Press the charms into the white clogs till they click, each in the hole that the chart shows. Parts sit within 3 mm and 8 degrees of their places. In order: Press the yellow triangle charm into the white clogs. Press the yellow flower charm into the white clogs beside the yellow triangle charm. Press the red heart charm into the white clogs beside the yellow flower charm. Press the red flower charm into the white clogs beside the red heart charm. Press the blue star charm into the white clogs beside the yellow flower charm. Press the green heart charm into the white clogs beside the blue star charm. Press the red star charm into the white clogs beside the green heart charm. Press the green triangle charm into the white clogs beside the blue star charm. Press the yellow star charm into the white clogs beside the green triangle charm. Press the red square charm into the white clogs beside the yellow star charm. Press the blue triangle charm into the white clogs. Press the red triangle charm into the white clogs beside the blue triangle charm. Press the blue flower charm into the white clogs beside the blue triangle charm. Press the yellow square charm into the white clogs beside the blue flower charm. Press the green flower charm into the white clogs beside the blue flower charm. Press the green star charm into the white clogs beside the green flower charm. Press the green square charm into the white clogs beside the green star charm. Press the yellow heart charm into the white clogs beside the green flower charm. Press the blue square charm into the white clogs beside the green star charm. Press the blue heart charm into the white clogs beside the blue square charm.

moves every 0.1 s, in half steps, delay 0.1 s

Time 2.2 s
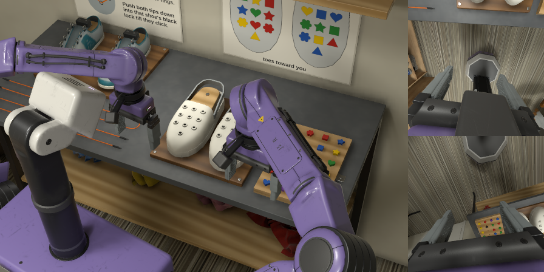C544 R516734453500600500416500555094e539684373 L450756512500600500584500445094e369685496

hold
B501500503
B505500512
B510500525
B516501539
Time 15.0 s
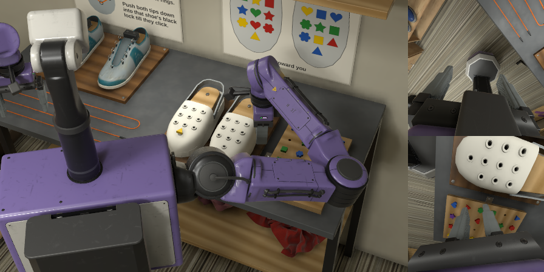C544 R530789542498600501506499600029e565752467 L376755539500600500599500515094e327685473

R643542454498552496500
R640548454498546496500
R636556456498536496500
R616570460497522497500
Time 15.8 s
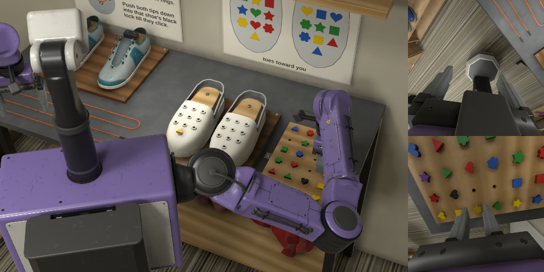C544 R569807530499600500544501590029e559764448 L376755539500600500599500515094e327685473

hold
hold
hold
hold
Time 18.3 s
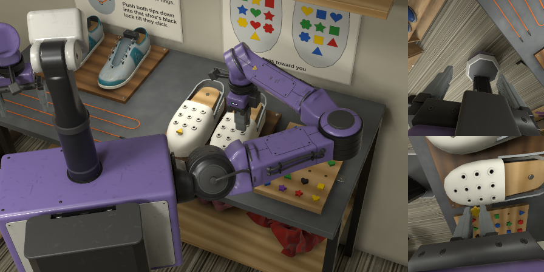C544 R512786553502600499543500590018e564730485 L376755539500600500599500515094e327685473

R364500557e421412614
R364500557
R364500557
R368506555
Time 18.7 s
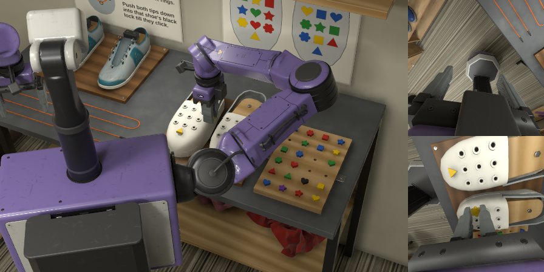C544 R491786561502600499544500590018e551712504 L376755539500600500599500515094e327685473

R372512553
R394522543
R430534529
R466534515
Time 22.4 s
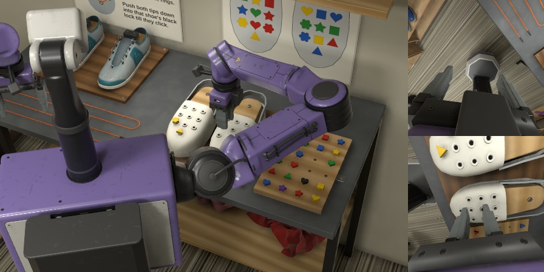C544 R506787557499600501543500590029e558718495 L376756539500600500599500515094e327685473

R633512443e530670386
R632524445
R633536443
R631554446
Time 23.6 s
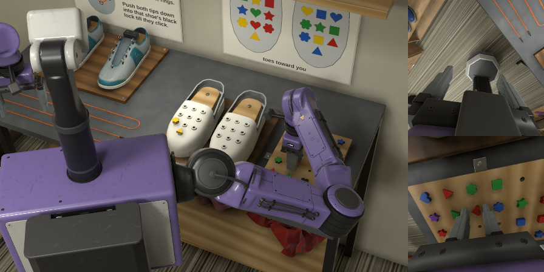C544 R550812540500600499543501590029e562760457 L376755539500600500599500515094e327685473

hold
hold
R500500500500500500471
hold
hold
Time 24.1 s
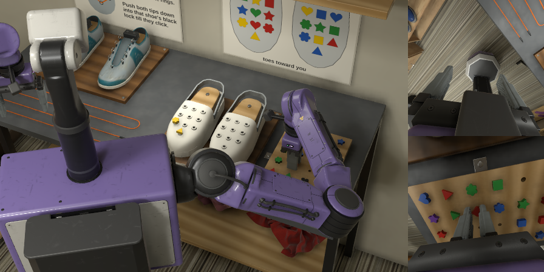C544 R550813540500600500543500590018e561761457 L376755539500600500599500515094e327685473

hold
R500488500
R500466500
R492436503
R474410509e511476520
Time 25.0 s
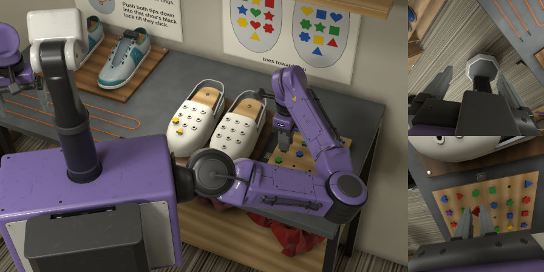C544 R542794543500600500543500590018e564755462 L376755539500600500599500515094e327685473

R380452544
R375470548502500501500
R375484548
R373492549
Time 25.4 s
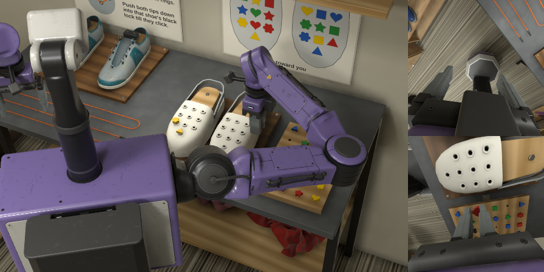C544 R522786550501600499543500590018e565742477 L376755539500600500599500515094e327685473

R372498548e448358606
R368500550502502504500e433388609
R366502551
R366502551
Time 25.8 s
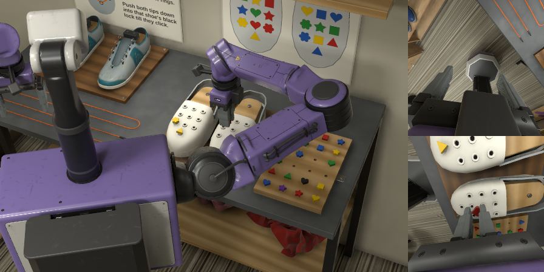C544 R502786557502600499544500590018e558718494 L376756539500600500599500515094e327685473

R369506548
R376514546
R398524539
R432536526
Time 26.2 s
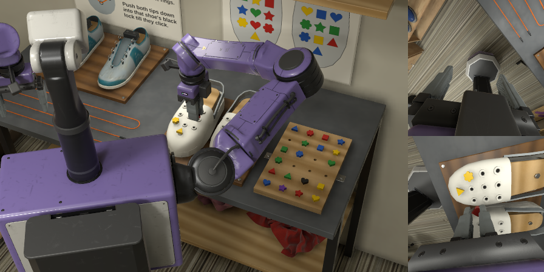C544 R481787565501600499544500590018e543709511 L376755539500600500599500515094e327685473

R467536514
hold
hold
hold
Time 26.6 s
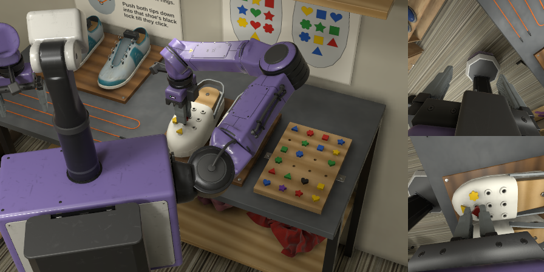C544 R474792567500600500544500590018e536710518 L376755540500600500599500515094e327685473

hold
hold
R500512500
R501522498
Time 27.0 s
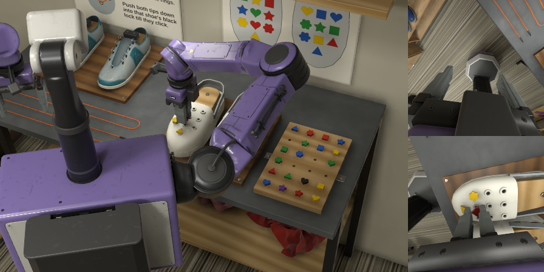C544 R474792567500600500544500590018e536710518 L376755539500600500599500515094e327685473

R501532498
R500532500
R500528500
hold
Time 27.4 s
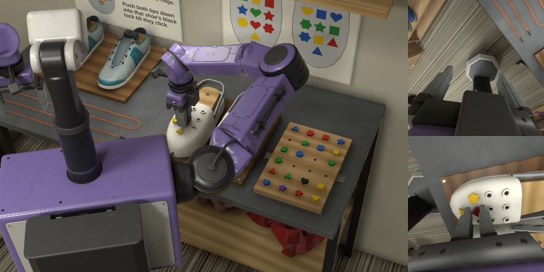C544 R474796567500600500544500590018e536711518 L376755539500600500599500515094e327685473

R501508498
R501496498
R501494498
hold
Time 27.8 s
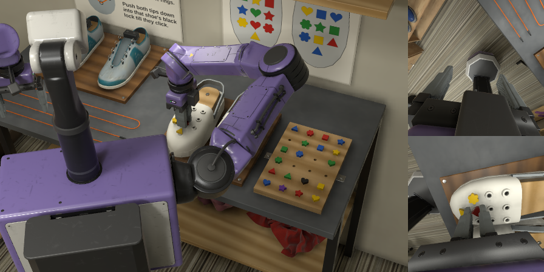C544 R474796567500600500544500590018e536711518 L376756540500600500599500515094e327685473

hold
hold
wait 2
R500494500500500500512
hold
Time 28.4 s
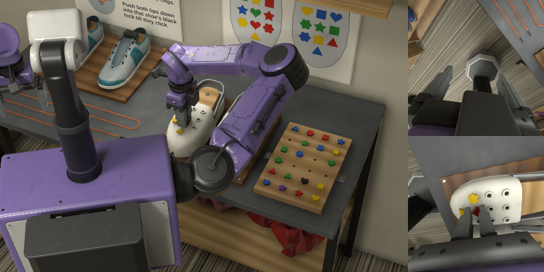C544 R474796567500600500544500590018e536711518 L376756540500600500599500515094e327685473

hold
hold
R503490500
R508470499
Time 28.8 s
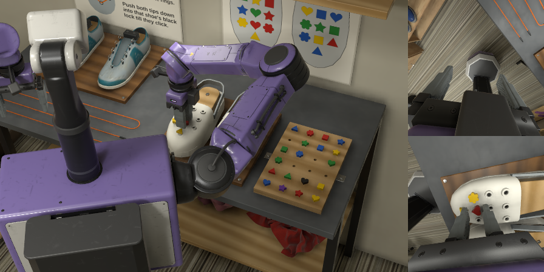C544 R474795567500600500544500590030e536711518 L376755539500600500599500515094e327685473

R533458499
R571460500
R607474502
R629488503
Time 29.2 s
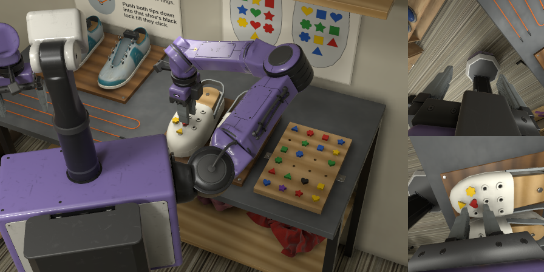C544 R479790567500600500544500590030e540709515 L376756539500600500599500515094e327685473

R636496504
R639500504
R638500502
R638500502
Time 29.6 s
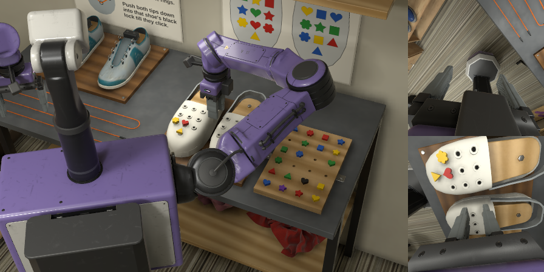C544 R500788568499600500544500590030e551713504 L376755539500600500599500515094e327685473

R639502501
R641502502
R641506502
R639512504
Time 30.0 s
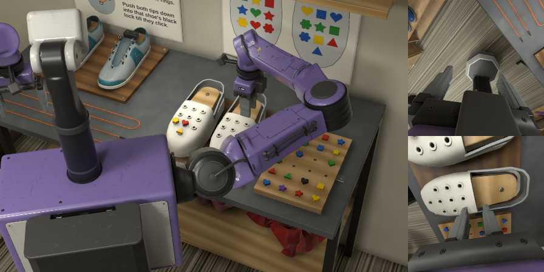C544 R522788569499600500544500590030e558719494 L376755539500600500599500515094e327685473

R635522503
R632534503
R628550502
R622566502
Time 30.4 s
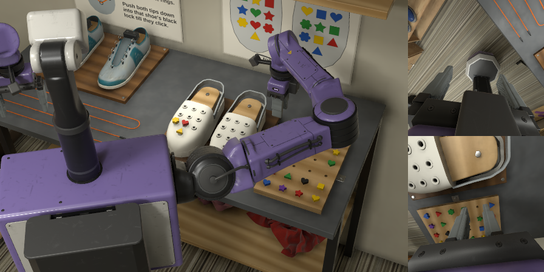C544 R544791570499600500544500590030e562726488 L376755539500600500599500515094e327685473

R604580502
R578590501
R548588502
R526572501
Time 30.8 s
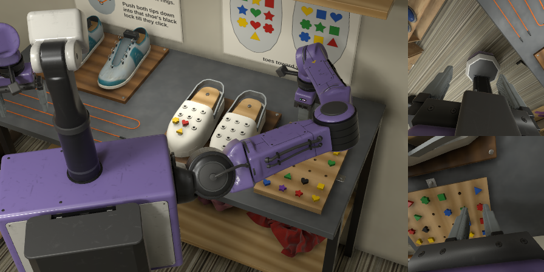C544 R562803571499600500544501590030e562728489 L376755539500600500599500515094e327685473

R510550501
hold
R500510500
hold
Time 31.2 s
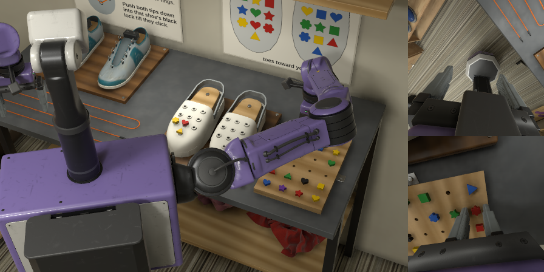C544 R565812571500600500544501590030e561728492 L376755540500600500599500515094e327685473

hold
R500500500500500500471
hold
hold
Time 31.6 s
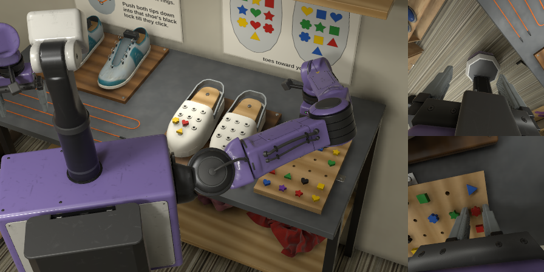C544 R565813571500600500544500590018e561728492 L376755539500600500599500515094e327685473

hold
R500496500
R500476500
R494450500
R477420499
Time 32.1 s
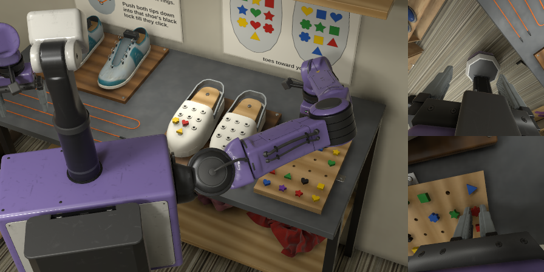C544 R565811571500600500544500590018e561728492 L376755540500600500599500515094e327685473

R453402496
R423400494
R400410493
R382428490
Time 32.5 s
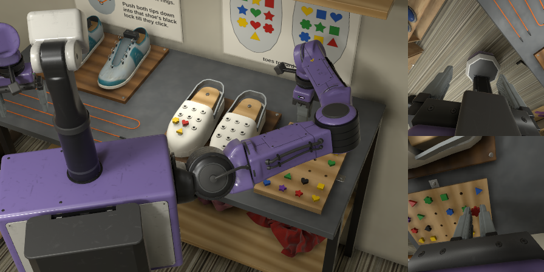C544 R557796570500600501544499590018e562728488 L376755539500600500599500515094e327685473

R372444490
R363460490
R359476489
R356488489
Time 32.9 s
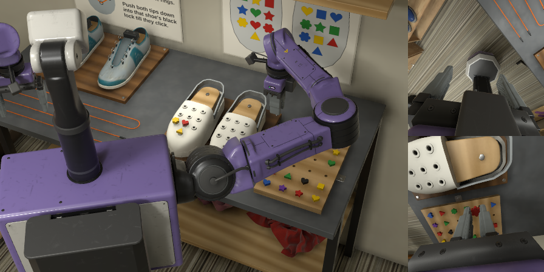C544 R537787569501600500544500590018e562725488 L376755539500600500599500515094e327685473

R356496489
R356500489
R356500489
R353502490
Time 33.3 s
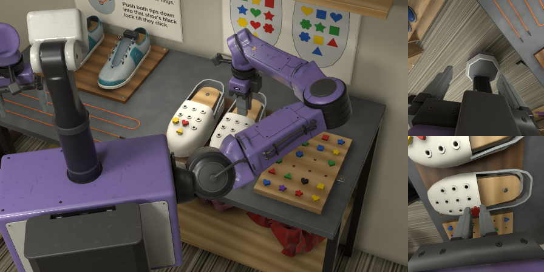C544 R517786567501600500544500590018e557717495 L376755539500600500599500515094e327685473

R353502490
R359508489
R372516490
R406530493e456496552
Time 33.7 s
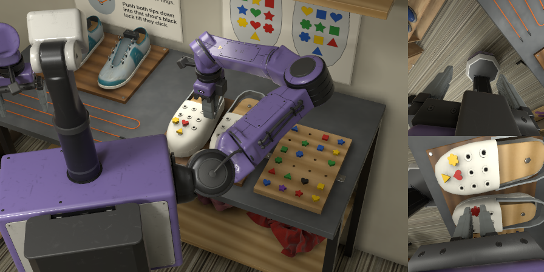C544 R491786565501600500544500590018e548710506 L376755539500600500599500515094e327685473

R443538496e473512537
R476534498
hold
hold
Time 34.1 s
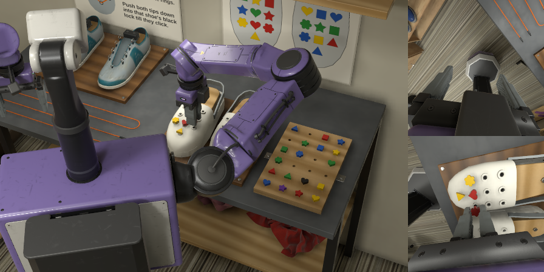C544 R481791564500600500544500590018e542710513 L376755540500600500599500515094e327685473

hold
hold
R498512499
R500524500
